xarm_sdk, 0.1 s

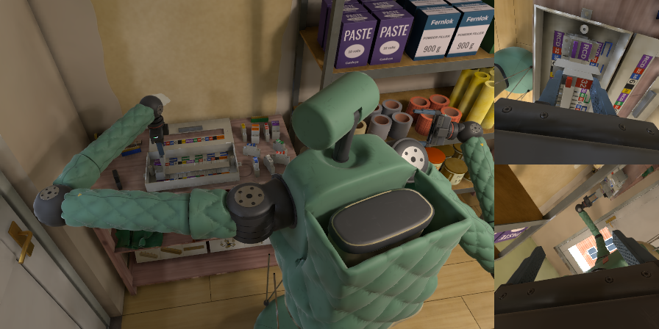R 282 -516 272, 50 86 5, -31 23 -92, 110. L 692 387 152, 0 0 -100, 97 -24 0, 44. Base. Camera -461 455 1139, 66 -26 -71, -38 -92 -2
right.set_servo_cartesian([281.6, -516.1, 271.8, -86.8, 22.4, -28.9])
right.set_gripper_position(850)
left.set_servo_cartesian([691.5, 387.4, 151.7, 179.9, -0.1, 76.2])
left.set_gripper_position(338)
base.move(0.0, 0.0, 0.0)

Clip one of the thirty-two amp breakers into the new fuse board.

right.set_servo_cartesian([281.5, -515.7, 272.8, -86.9, 22.4, -28.9])
left.set_servo_cartesian([690.0, 383.0, 152.4, 179.9, 0.1, 76.2])
left.set_gripper_position(247)
base.move(-0.1, -0.1, 0.0)
